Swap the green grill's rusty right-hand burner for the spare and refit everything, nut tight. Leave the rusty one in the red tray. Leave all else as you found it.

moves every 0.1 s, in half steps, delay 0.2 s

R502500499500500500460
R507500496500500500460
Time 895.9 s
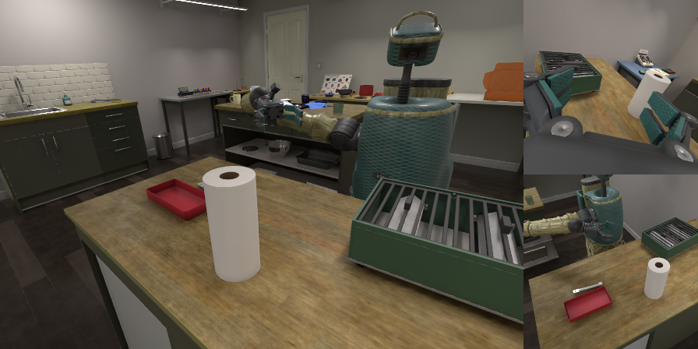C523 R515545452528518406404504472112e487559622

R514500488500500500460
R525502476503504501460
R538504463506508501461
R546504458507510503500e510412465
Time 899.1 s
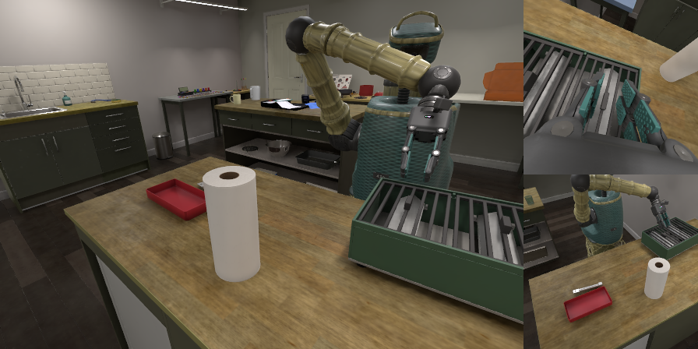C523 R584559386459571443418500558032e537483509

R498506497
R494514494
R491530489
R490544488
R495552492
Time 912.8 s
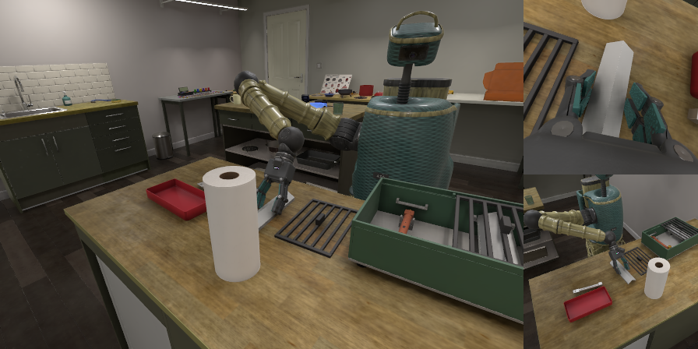C523 R501607433463576446418500557071e483526570

hold
hold
R502490499
R502476499
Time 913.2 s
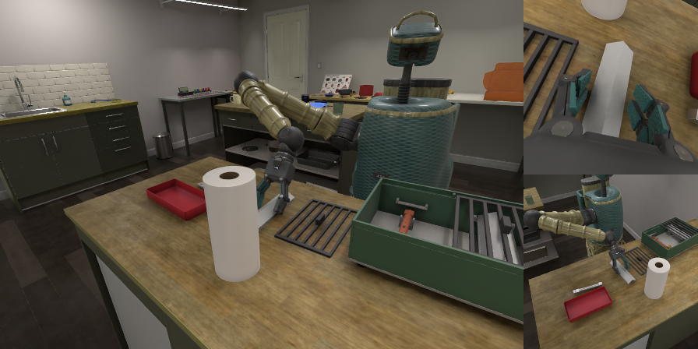C523 R501606433463576446418500557071e483526570

R507458496501504497500
R514444488500510493500
R529438474498520482500
R546440460499532472500
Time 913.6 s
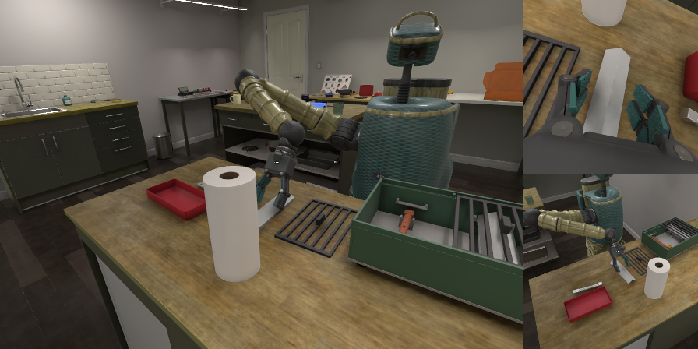C523 R503598432463577448420502560071e485522570

R560444446499544462500
R571446437500552457500
R578450432500558457500
R581456430501562458500
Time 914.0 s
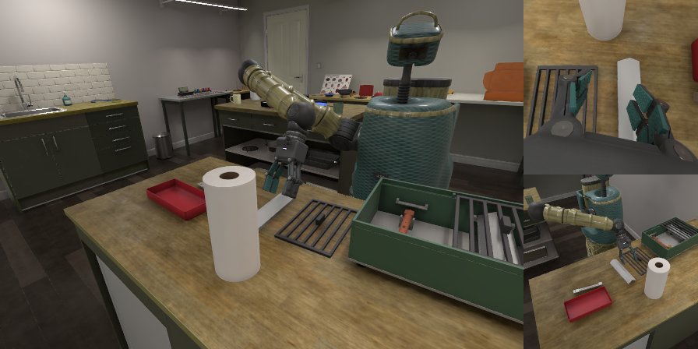C523 R516585419471587459451523584071e491511555

R583462429504562462500e547464393
R582466427505564463500
R583470426508566464500
R585472425508566468500
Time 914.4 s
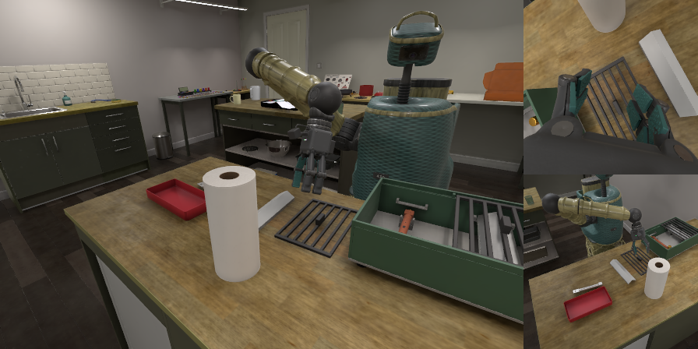C523 R534576404481595474503527596071e502502532

R587478424510564472500
R587482424512564475500
R584488428513560480500
R581494430511554483500
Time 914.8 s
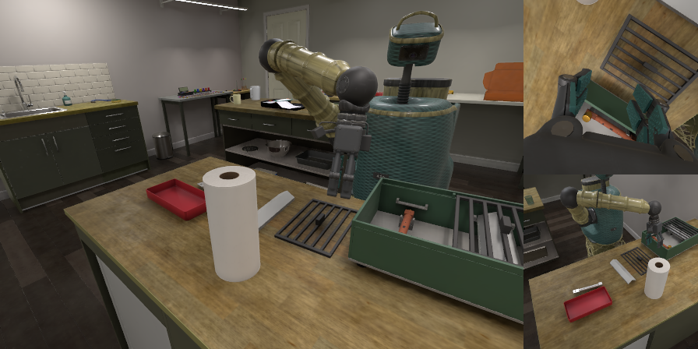C523 R550572390491599488547515587071e517497508

R572500438508544487500
R562504445508536490500
R551510454507526493500
R541514464505516497500
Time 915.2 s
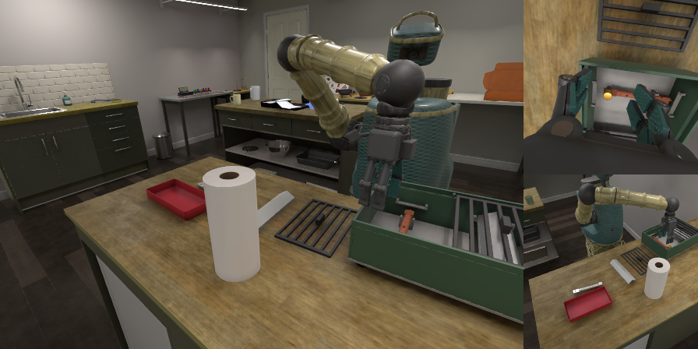C523 R567572375499600499577502564071e532498490

R527514475502508499500
R517510486
hold
R502502499
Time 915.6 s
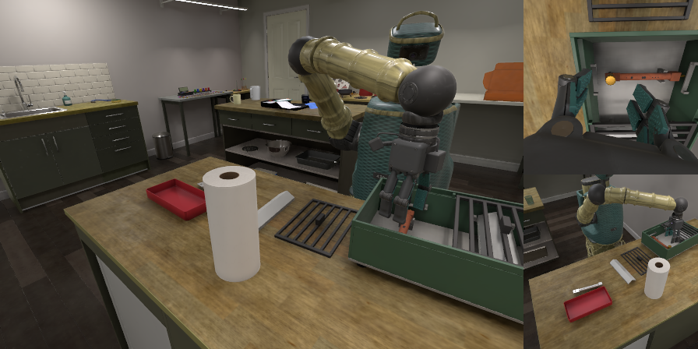C523 R572574370500600501580500560071e538500482

hold
hold
hold
R500500500500500500462
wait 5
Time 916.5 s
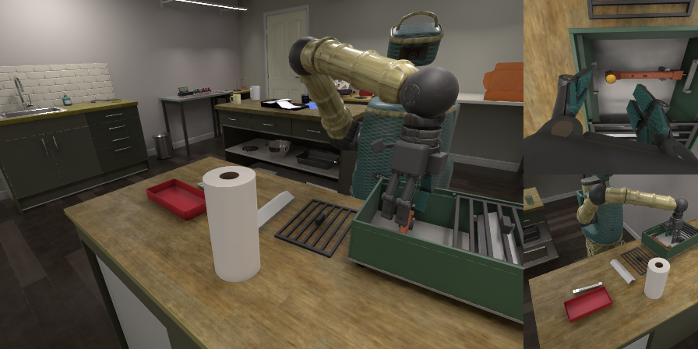C523 R572574370500600500580500560071e538500482

hold
hold
R500502500
R500508500500502500500
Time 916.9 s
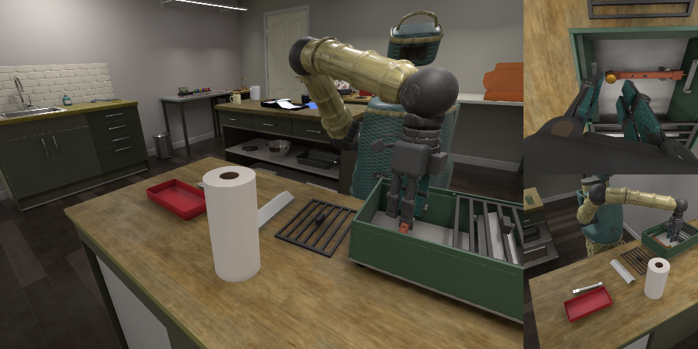C523 R572574370500600500580500560033e538500482

R500522500500504500500
R500538500500504500500e488514493
R500548500499504498500
R500552500
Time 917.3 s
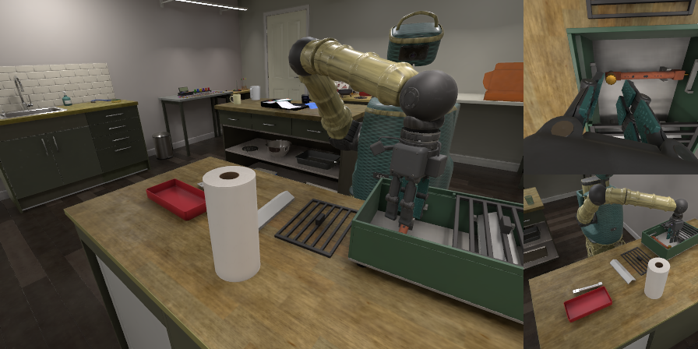C523 R572579370500600500581500558033e537502481

R500546500500500500500
R500536500
R500526500
R501516502
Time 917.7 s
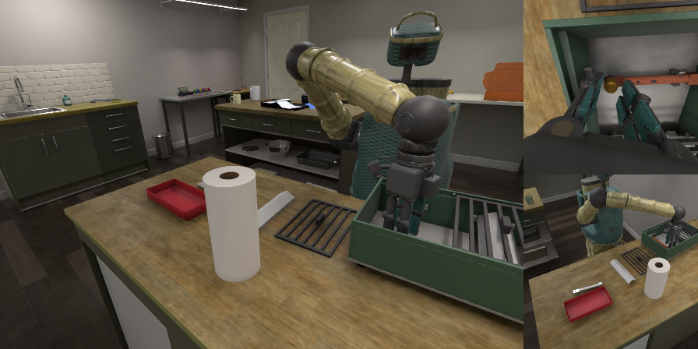C523 R572588370500600500582500558033e535505479

R501508502
hold
R500508500
hold
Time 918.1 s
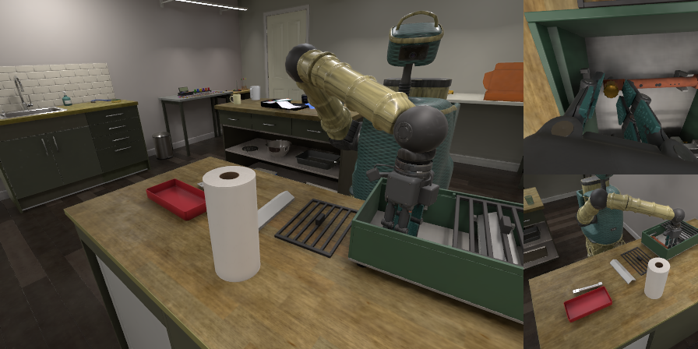C523 R572590370500600499582500558033e534505479

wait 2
R502502499503500501467
R502500499
hold
R500498500500498500500
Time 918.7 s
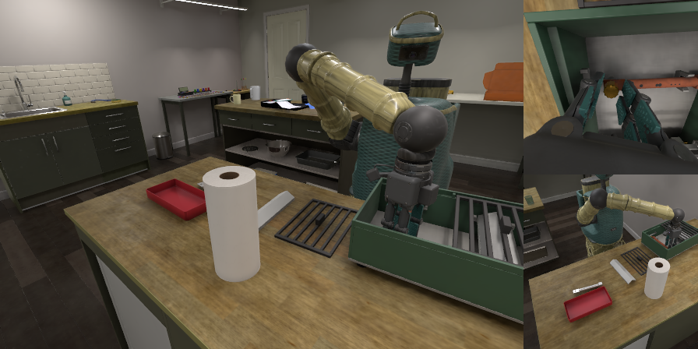C523 R572591370500600500582500558022e535505479

R500498500500488500500
R500498500500478500500
R500498500500466500500
R500498500500454500500
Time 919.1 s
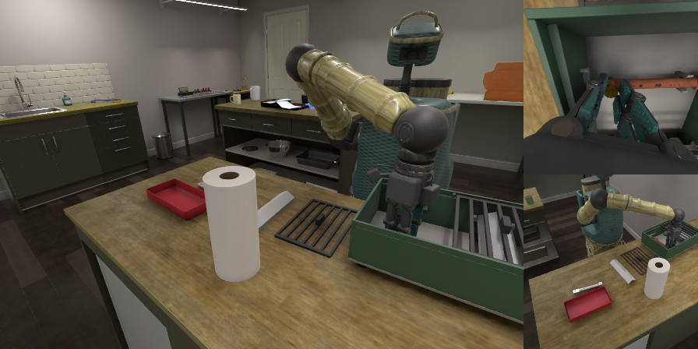C523 R572591370500600500578500562021e534506479

R500498500500442500500
R500498500500430500500
R500498500500414500500
R502498499500402500500
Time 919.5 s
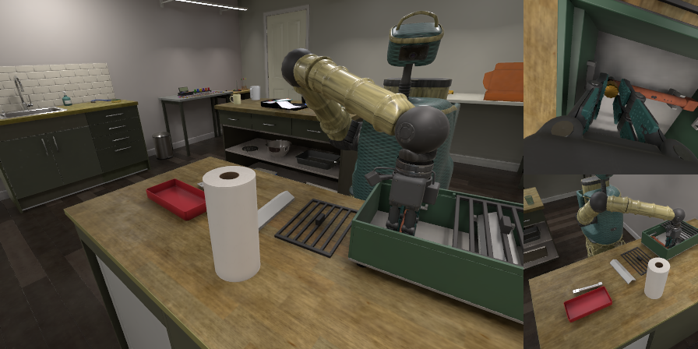C523 R572591370500600500550500586021e529510478

R502498499501396497500
R502498499501396497500
R502498499500396500500
R502498499500394500500
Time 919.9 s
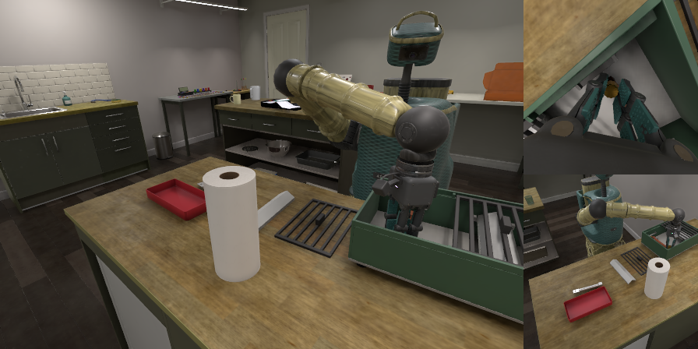C523 R572591370500600500480500598021e522519477

R502498499500394500500
R502498499499394498500
R502498499499394498500
R503498498499394498500
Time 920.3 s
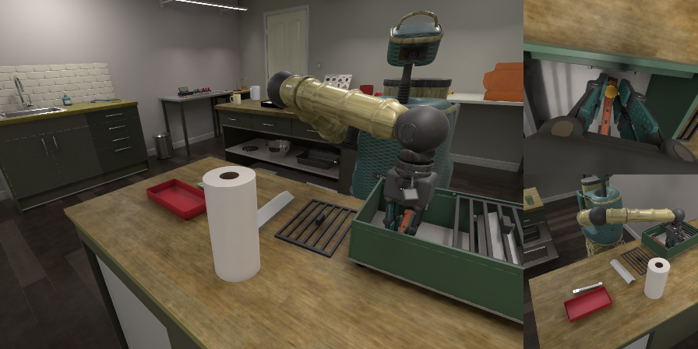C523 R572591370499600500417499555021e517527475

R503498498499394498500e482542490
R503498498499394498500
R503498498501394497500
R503498498502394499500
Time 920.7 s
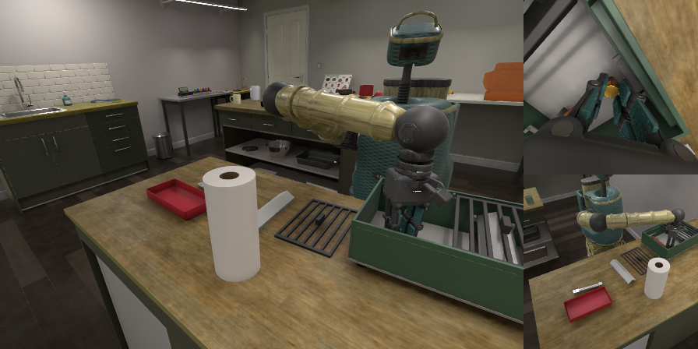C523 R572591370499600500404499471021e514535473

R504498499499396498500
R504498499499396498500
R504498499499394498500
R504498499500394500500e493534490
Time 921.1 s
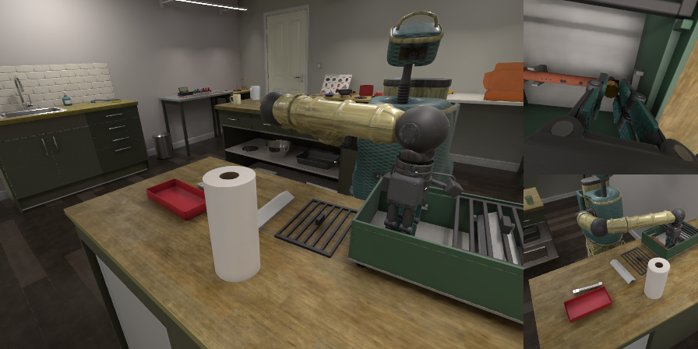C523 R571590370499600500444500417021e512541472

R506498498500394500500
R506498498501394497500
R504498499501394497500
R504498499500394500500
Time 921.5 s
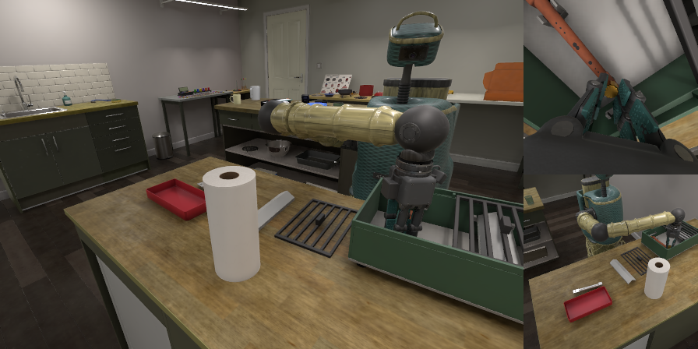C523 R571590370499600500519500402021e510548470

R506498501500394500500
R506496501500394500500
R506496501500394500500e497526492
R506496501500398500500
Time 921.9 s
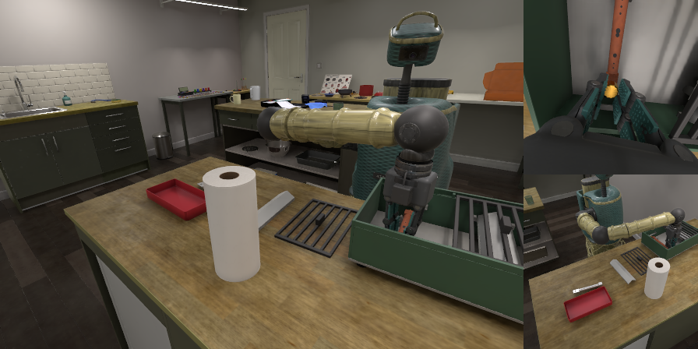C523 R571590370500600500588500453021e509552469

R506496501500416500500
R506496501500438500500
R506498501500466500500
hold
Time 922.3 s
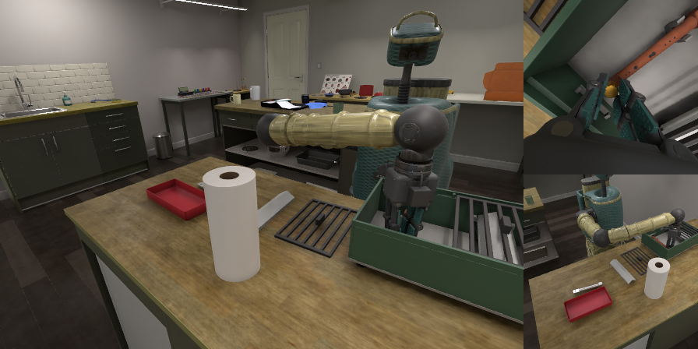C523 R571590370500600500599500513021e509556468

hold
hold
hold
R503498501500500500512
R502498499500504500500
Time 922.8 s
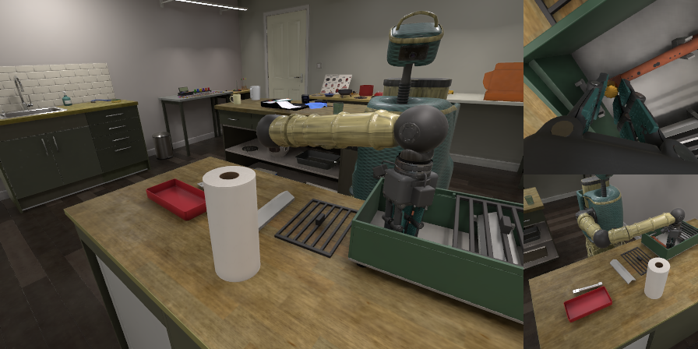C523 R571590370500600500598500518021e509556468

R500498500500526500500
R500500500502550499500
R501500502502574499500
R503498501500592500500e502486503
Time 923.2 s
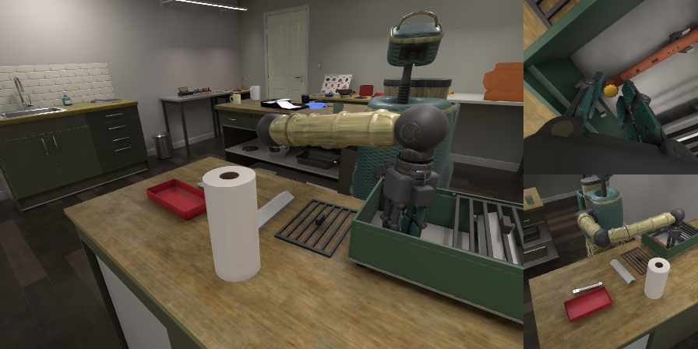C523 R571590369500600500600500500033e509555468

R501498502500602500500
R500500500500602500500
R500500500500604500500
R502498499500606500500
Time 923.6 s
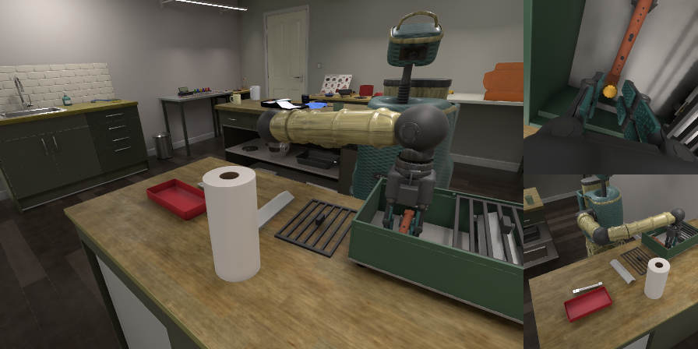C523 R571590370500600500575500434033e509551469

R500500500500606500500
R500500500500606500500e503480505
R500498500500608500500
R500498500500608500500
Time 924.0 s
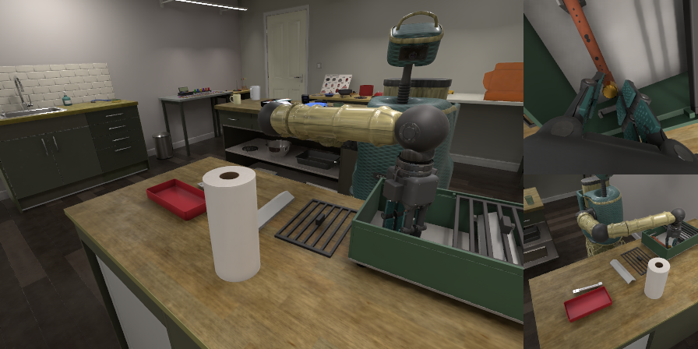C523 R572590370500600500496500400033e511546471

R501500502500608500500
R501498502500608500500
R500500500499606498500
R500498500500606500500
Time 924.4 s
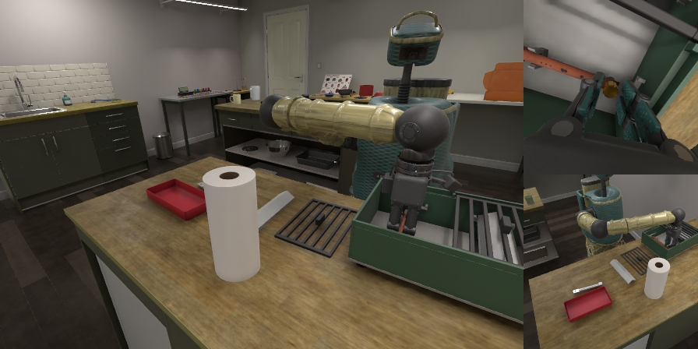C523 R572590370500600500425500434033e512540472

R500500500500608500500e509474506
R502498499500608500500
R500500500500606500500
R500498500500606500500
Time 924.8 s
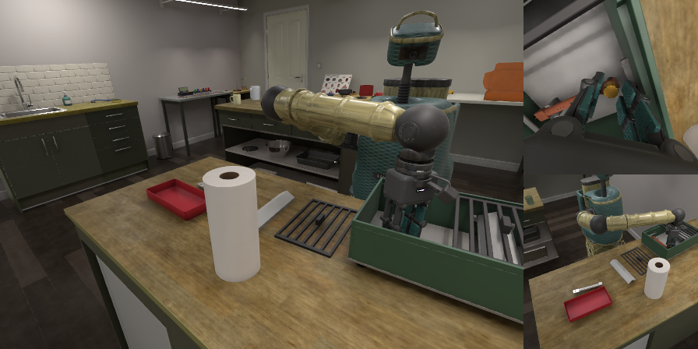C523 R572590370500600500400500497033e514534474

R501500502500608500500
R503500501500608500500
R502500499500606500500
R500498500500606500500
